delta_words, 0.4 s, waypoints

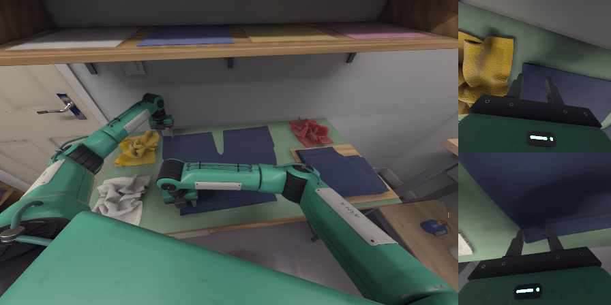R -164 579 246, 0 100 0, 99 0 15, 46. L -348 579 643, 0 100 0, 98 0 21, 46. Base. Head 15 48. Camera 1431, 0 75 67, 100 0 0

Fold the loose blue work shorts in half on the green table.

R right 1 down 16 near 2 L right 1 down 16 near 1 tipaway 0 B500500500 E499500
